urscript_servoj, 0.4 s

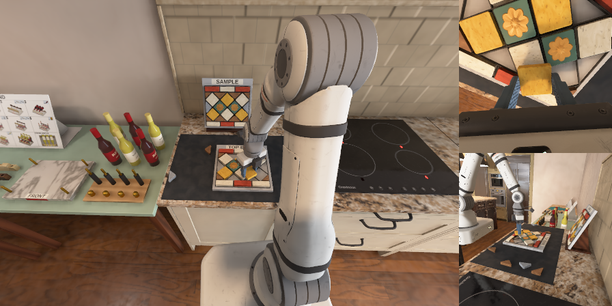R joints -3 20 131 1 29 -26, 446 24 977, 0 1 -100, 47 -89 -1, 49. Torso joints 574. Base. Camera 2 144 1603, 66 -5 -75, -8 -100 0
servoj([-0.0552, 0.3568, 2.2821, 0.0208, 0.5006, -0.4469])
rq_move(141)
set_torso([0.574])
set_base([0.000, 0.000, 0.0000])

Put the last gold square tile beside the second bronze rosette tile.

servoj([0.0778, 0.3927, 2.2437, 0.0183, 0.5046, -0.7671])
rq_move(164)
